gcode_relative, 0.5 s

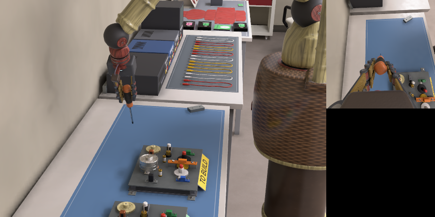R 631 219 201, 7 -41 -91, -98 -19 1, 32. Base. Camera -22 1661 847, 31 -86 -41, -94 -34 0

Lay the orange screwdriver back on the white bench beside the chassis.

G91 G1 X1.1 Y-0.9 Z-27.7 A-0.3 B0.0 C-0.2 S20.2
